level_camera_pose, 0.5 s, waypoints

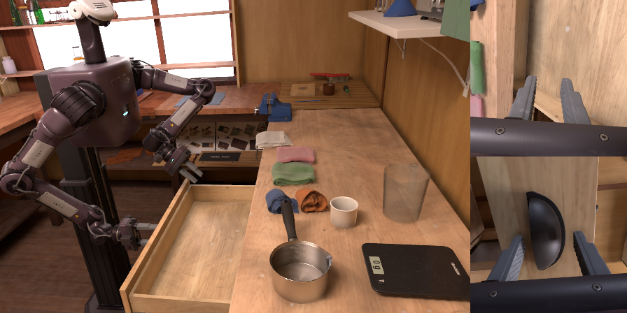R -335 745 1006, 99 -2 -15, -2 -100 0, 56. L -189 603 1159, 72 65 -24, -65 75 8, 27. Base. Camera 1514, -3 42 91, 100 7 0
R416686501599498485498400500056 L453651540572565476435575508027 B500500500

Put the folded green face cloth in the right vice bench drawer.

R408686503599500485500400500060
